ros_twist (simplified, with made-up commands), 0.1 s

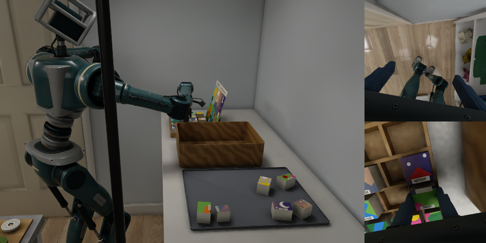R 508 -279 49, 0 0 -100, -71 -70 0, 41. L 379 263 191, 0 0 -100, 42 -91 0, 110. Base. Camera -613 -1199 630, 72 60 -35, 65 -76 1

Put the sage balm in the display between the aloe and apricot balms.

right_twist: {linear: {x: 0.000, y: 0.000, z: 0.000}, angular: {x: 0.00, y: 0.00, z: 0.00}}
right_gripper: {position: 0.056}
left_twist: {linear: {x: 0.000, y: 0.000, z: 0.000}, angular: {x: 0.00, y: 0.00, z: 0.00}}
left_gripper: {position: 0.110}
cmd_vel: {linear: {x: 0.000, y: 0.000}, angular: {z: 0.00}}
